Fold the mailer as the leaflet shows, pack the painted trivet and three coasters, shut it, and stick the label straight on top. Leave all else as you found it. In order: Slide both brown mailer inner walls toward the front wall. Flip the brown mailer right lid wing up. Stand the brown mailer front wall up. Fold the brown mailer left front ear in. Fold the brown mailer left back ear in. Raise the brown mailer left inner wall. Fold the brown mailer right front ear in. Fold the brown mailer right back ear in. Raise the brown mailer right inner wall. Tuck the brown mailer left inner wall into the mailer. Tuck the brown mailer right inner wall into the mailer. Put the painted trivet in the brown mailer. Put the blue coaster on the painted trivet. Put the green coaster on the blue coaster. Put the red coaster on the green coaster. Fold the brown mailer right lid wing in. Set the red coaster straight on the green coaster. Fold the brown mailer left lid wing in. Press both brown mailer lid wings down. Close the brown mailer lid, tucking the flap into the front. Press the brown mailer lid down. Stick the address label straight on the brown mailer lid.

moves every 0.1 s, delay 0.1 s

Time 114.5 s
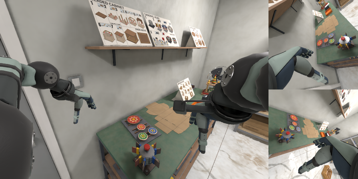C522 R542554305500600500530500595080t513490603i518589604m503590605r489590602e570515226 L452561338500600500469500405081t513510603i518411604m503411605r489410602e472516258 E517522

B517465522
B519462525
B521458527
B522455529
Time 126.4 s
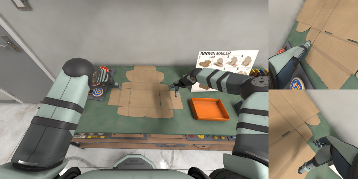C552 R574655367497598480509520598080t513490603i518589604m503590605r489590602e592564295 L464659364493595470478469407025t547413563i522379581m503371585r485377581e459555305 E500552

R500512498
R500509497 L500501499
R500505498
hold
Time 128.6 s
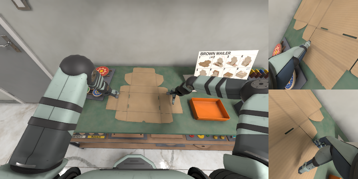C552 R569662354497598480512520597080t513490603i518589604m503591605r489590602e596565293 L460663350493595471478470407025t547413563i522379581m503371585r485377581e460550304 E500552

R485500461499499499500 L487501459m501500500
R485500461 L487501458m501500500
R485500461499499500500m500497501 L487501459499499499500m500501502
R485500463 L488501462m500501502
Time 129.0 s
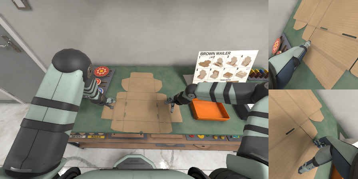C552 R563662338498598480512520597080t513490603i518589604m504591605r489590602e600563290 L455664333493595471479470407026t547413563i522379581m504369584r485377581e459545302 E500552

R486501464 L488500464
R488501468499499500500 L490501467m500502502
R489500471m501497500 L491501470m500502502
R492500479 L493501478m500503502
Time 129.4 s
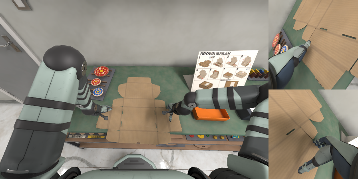C552 R558662324498598480511520597080t513490603i518589604m503590605r489590602e601562289 L450664318494596471479470407025t547413563i522379581m504370585r485377581e456543302 E500552

L496501488m500503503
R498500497 Lm500501501
R499500499 Lm500501500
Rm500500501 Lm500501500
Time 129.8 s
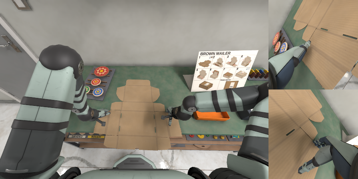C552 R556662319498598479511521597080t513490603i518589604m504588605r489590602e600561290 L448664312494596471479471407025t547413563i522379581m504371586r485377581e455543302 E500552

L500501497m500501499
R499500498 L500501495m500501499
R499500497m500501500 L499501493m500501498
R500500496 L499501492m500500498
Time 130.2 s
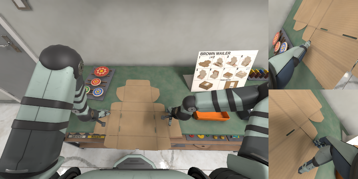C552 R555662318498598479511521597080t513490603i518589604m504589606r489590602e600561290 L448664311494596471479471407025t547413563i522379581m503371586r485377581e455543302 E500552

L499501494m500500497
R500500498m499499500 Lm501499497
Lm501501500
hold
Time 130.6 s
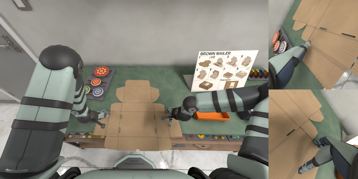C552 R555662318498598479511521597080t513490603i518589604m504590605r489590602e600561289 L448664309494595470479470407025t547413563i522379581m504370582r485377581e454543302 E500552

Lm500498500
R500499499 L500498499m500501503
R500491502 L500490502500499500500m500502504
R499482505500502501500 L501483503501501500500m500503504
R497481507502510505500 L505485496506509497500
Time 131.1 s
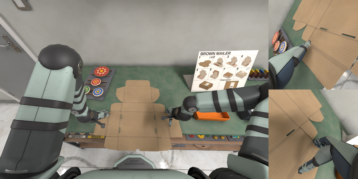C552 R556661318498598479511521597080t513490603i518589604m503590605r489590602e600560289 L448663310494595470480469407025t547413563i522379581m504371584r485377581e455542301 E500552

R495486507503518509500 L510494485511518494500
R494489509504523511500 L521501473513522493500
R493491510504524511500m501500500 L532504467514523493500
R495491510504524511500e501503500 L537507472514523493500m500499500
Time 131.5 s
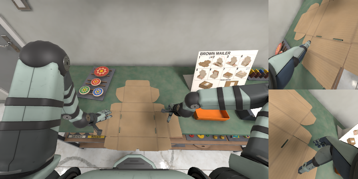C552 R554655322483597485530520593080t513490603i518589604m503589605r489590602e601557288 L454659305496599484458484411025t547413563i522379581m504372586r485377581e445541302 E500552

R496491510504524511500 L537509481514522493500
R497492510504524512500 L537508484511517494500
R497492511504523512500 L538508482507512494500m500500499
R498493512504524512500 L542509476505511494500m500499498
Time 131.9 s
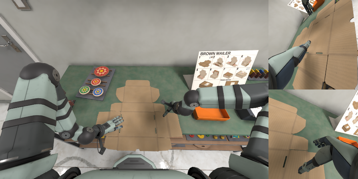C552 R551651327464593500557522579080t513490603i518589604m504589605r489590602e602558287 L470662296503600503433505426025t547413563i522379581m504371586r485377581e428561306 E500552

R498493512504524511500 L541509470505510494500m500500499
R498493513504524511500 L535510463504510494500m499500500
R498493515505524511500 L527511459504510494500m500501501e477583472
R499494516505524511500 L521512463505510494500e473570464
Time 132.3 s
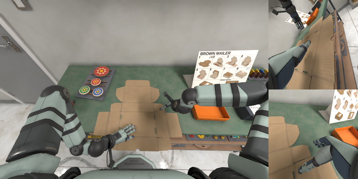C552 R550648333452585521577530556080t513490603i518589604m504589605r489590602e599557289 L486666285512599508424515437025t547413563i522379581m504371585r485377581e423589305 E500552

R499495517504524511500 L515513471506510494500e479548467
R500496518504524512500 L511513483505510494500e492519485
R501497520504522513500 L508514492504509494500
R502498521504515517500 L504513497502506496500
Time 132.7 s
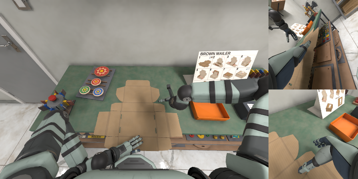C552 R550645342450574544586541529080t513490603i518589604m504589605r489590602e597558293 L494671274522597513418526449025t547413563i522379581m504371586r485377581e415611293 E500552

R504499522505507521500 L501511498
R505500523506503523500 L501511499
R505503526506502524500 L501512498m500500501
R504506529506502524500 L499512498m500501502r500501501
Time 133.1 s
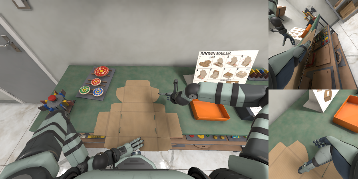C552 R551645352438555556575563520080t513490603i518589604m504589605r489590602e605564286 L495676273526595514416530454025t547413563i522379581m504370584r485377580e416612293 E500552

R503508529507501524500 L499511499
R504507526507501524500 Lm500503503r500502502
R504506521506501523500
R497503511504496517500 L499501498500500501500m500501501r500503503
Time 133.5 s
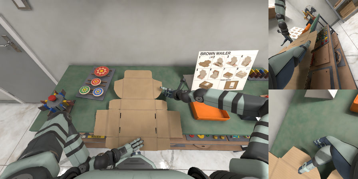C552 R552647365425525562549583526080t513490603i518589604m504589605r489590602e609574282 L495680273527595514417530454025t547413563i522379581m504370585r485376579e417613292 E500552

R488500503501491511500 Lm500501502r500504505
R481499501500488508500
R479500501500488508500
R483500501500488508500 Lr501505506
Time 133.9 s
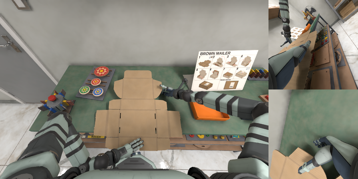C552 R548647368416508554529590532080t513490603i518589604m504589605r489590602e608579283 L495680273527595515417531454025t547413563i522379581m503370585r485376579e417614292 E500552

R489498500499488508500 Lr501506506
R494494499 L499500499r501506506
R497489498500498501500 L499499499m500501500r500506506
R498485497 L499497499m500498498
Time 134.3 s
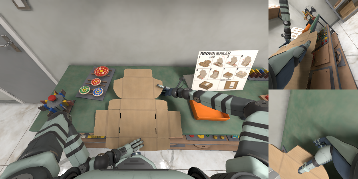C552 R543646368409500540515593534080t513490603i518589604m504589605r489590602e606581285 L495680273527595515417531454025t547413563i522379581m504372587r486378581e417614292 E500552

R499484498e504495496 L499497499
R499489499 L499496499m500499498
R499495499 L500493501m500498498r499504505
R499499499 L503483510500498499500
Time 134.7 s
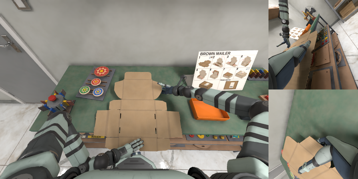C552 R542641367409500540515593534080t513490603i518589604m504589605r489590602e608579284 L495679273527595515416530454025t547413563i522379581m504371586r486380583e417613293 E500552

L507473521501496497500m500499498
L510476533m500498498r499498498
L510486542501499499500r500496496
L509493547m500499498r500496495
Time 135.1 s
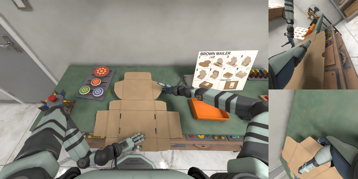C552 R542641367409500540515593534080t513490603i518589604m504589605r489590602e608579284 L498670282528595516419533452024t547413563i522379581m504372587r485382586e418604298 E500552

L508497544500499500500m500498498
L507507532502496497500
L507517519504493494500m500499498
L506524510505491492500m500498498
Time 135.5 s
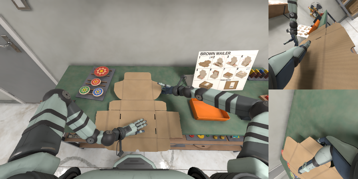C552 R542641367409500540515593534080t513490603i518589604m504589605r489590602e607579283 L502670299529594519420535450025t547413563i522379581m504371586r485379582e423590304 E500552

L505524506506491492500r500501501
L503516502504494496500m499500499
Lr499501502
Ri500498501 L499503500m499501501
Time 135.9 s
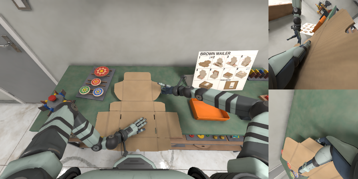C552 R542641367409500540515593534080t513490603i518590604m504589605r489590602e608579284 L505678303536589529430546445026t547413563i522379581m505369584r486377580e425606300 E500552

hold
Li500501501m498501501r499502503
L499503499m498501500r499502502
Ri500498501 L499506499m498502501
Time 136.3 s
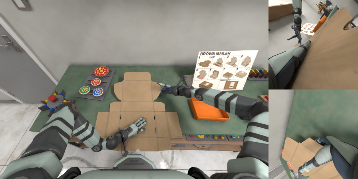C552 R542641367409500540515593534080t513490603i518590604m504589605r489590602e608579284 L505678304537588529431547445026t547413563i522379581m505370585r486377580e425607299 E500552

L498508499m498501500r499503503
L498509498i500501502m498502500
Ri500497501 L498511498m498501499r499503503
L498512498i500502502r499502502
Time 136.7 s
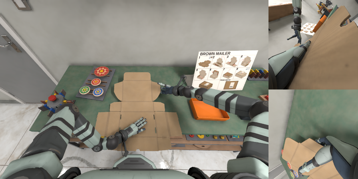C552 R542641367409500540515593534080t513490603i518590604m504589605r489590602e608579284 L505679304536588530431547445026t547413562i522379580m504370584r485378581e426608300 E500552

L498512498499500500500i500503503m498502500r499503503
Lm499499497r499502502
Li500503502m500502502r499503503
Li500503503m500502503r499503502
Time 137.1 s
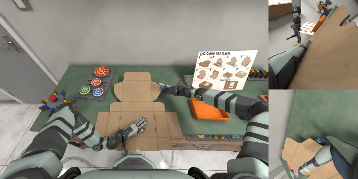C552 R542641368409500540515593534080t513490603i518589604m504589605r489590602e608580284 L505679304536589529431546445025t547412562i522378580m502370582r485377581e426607300 E500552

Lm501501504r499504503
R495496492504498496500 L498512499r499503502
R487493478512496489500 Lm501501502r499504502
R482491466518495483500i500499500 Lt500501501m501502502r499502500
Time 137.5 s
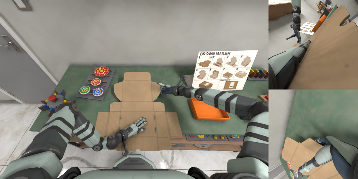C552 R542641367408501540516592536080t513490603i518589604m504589605r489590602e608579284 L505679304536589528431546444026t547412562i522379580m503369583r485377581e426607300 E500552

R480490460519495481500 Lm501503503r499502500
R482491462519492483500 L498512498m501502503r499504503
R486494465519487485500m499499500 Lt500501502i500505506m501503504r499504504
R491496468519483487500i499497501 Lm501503505
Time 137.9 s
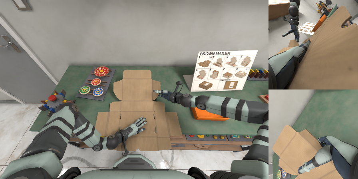C552 R535638352407514534534572561080t513490603i519591603m504591605r490590602e613576278 L505679304536589529431546444027t546412562i523378578m503368581r485376577e426607300 E500552

R494496470519481488500i499496501 Li500506507m501504505r499504505
R495496470519481489500i498495502m499497501 Li500505506m501505507r500504505
R497495471520483492500i498493502m499496501 Lt501501502i500505506m501506507r500504506
R498495472520484494500i499491503 Li500506506m502506507
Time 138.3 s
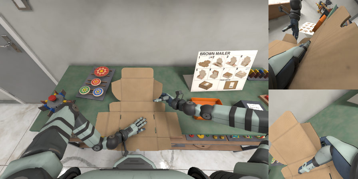C552 R533636339405526517527545585080t513490603i518593602m503592605r490590602e617576271 L505679304536589528431546444026t546412562i522378580m503369583r485377579e425607300 E500552

R499496472519484495500i500489503m500495501 Li500506506r500504505
R500498472520483496500i500490503 Lt501501501i500505506m502506506
R502501471521483496500i501490503 L498513499i500506506r500502503
R503504471521484497500i501490503m501500500 Li500505506r500502503
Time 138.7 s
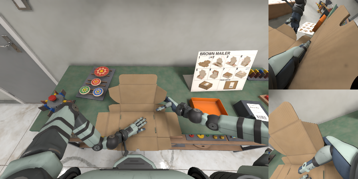C552 R534635328405531504510516598080t513490603i516587604m503588606r490590602e620579263 L505679304536589528431545444025t547413563i522379581m504370585r485378581e425607300 E500552

R504506471520484497500i501491502m500502500
R504508472519486497500 Lr500504504
R502509474516490498500e503508490
R501511475514493499500e502508494 Lr500504504
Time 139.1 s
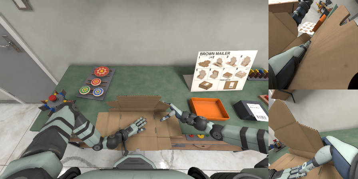C552 R536638315407537494488486598080t513489603i517580606m503589606r490590602e622581258 L505679305536589528431545444025t547413563i523379581m504371585r485378581e426607301 E500552

R501514474514494499500i501496501e500508499 Li500505505m501506506r500504505
R501519474515494499500i501497501e498511504 Lr500505505
R501525473517493499500 L498513498r500504505
R501522478514493499500i501498500 Lt500500501m500506506
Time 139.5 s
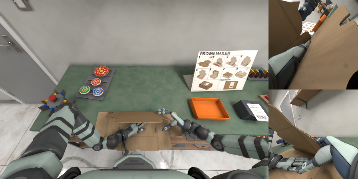C552 R537644304409540493478466591080t513489603i517579607m503589606r490590602e622585257 L505679305536589528431546444025t547413563i523379581m504371585r485378582e426607301 E500552

R500511489i500499500 Li499505505
R499498501498501500500i500500499 Lm500506507
R498485512489504500500 Lt501500500r500504504
R497476521484506501500 Lt500501500
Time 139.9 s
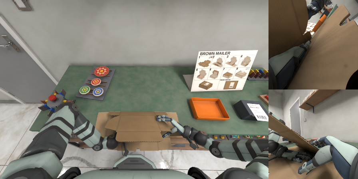C552 R537649299409542493473456586080t513489603i518580606m503589606r490590602e621589260 L505679305536589528431546444025t547413563i523380581m504371585r485378582e426607301 E500552

R497473529483507502500i500498501 Lt499500500
R497476533483508502500 Lt500500501m501505506
R496482532482510502500 Lt499500500
R495487531482512502500i499499500 Lm501505505
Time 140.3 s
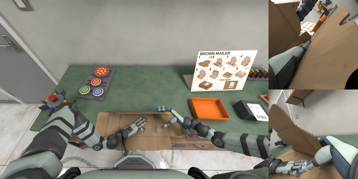C552 R536638310408538493483478596080t513489603i518579606m503589606r490590602e623582256 L505679305536589528431546444025t547413562i522380581m504371585r485378582e426607301 E500552

R495489530482512502500i499501499 Lm501506506
R495490529482511502500 Lt499500500
R495491527482511503500i500503499 Lm500506506
R497493520486510502500i500505499 Lt500500501m500505505
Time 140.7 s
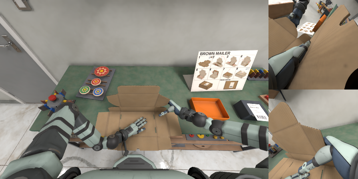C552 R535633324406533499501504600080t513489603i517580606m503589606r490590602e622579260 L505679305536589529431546444025t546413562i522380581m504371586r485379582e426607301 E500552

R498496510i501507499
Ri501507499 Lt501500500m500505504
Lt499500500m501505504r501503504
Ri500503499 Lt501500500m501505504
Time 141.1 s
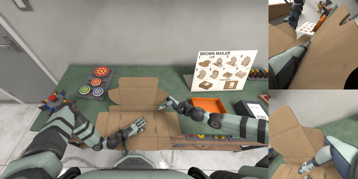C552 R534631329405531504509517598080t513489603i518587605m503589606r490590602e621577263 L505679305536589529431546444025t546413563i522380582m503371586r485379582e426607301 E500552

Lt500500501i500504505m501505504
Lt501500500m501504503r501503503
R500501501 Lm501503502r501502502
Lt501500500i500504504m501503501
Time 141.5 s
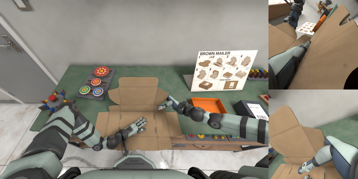C552 R534631329405531504509517598080t513489603i518588605m503589606r490590602e621577263 L505679305536589529431546444025t547413563i522380582m504371586r485378582e426607301 E500552

Lm500502500r500503503
Ri500501499 Li500503504m500502500
Lt499500501i499505505m500503500
R500500501500500499500 L496510497t500501501m500502502
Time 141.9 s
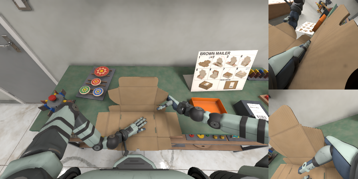C552 R534631329405531503509517598080t513489603i518588605m503589606r490590602e621577263 L505679305535589528431545444025t547413562i523379581m504371584r485378581e426606301 E500552

R506498504503498491500i500503499 L488495494500503500500i499504505r501504504
R513497508507496483500 L477480490499505502500i500505506r501504504
R517495510508494479500 L470476488500505499500m500500501
R519495509508495479500 L466481487501505497500t500499500i500499499m500499501r500499499
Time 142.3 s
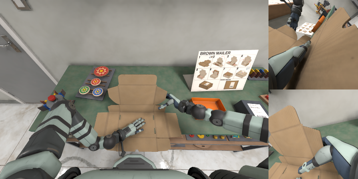C552 R537631331409542503508511599080t513489603i517587605m503589606r490590602e621575260 L500675302534590526428543446024t547413563i522382584m504372585r486381584e421601300 E500552

R523496504507497481500 L461488487502506497500m500499500r499497497
R526498498506499484500 L458492489502506497500m500500501
R526499491505500485500 L457495489502506496500
R523500484506499485500 L457496490501506496500i500499499
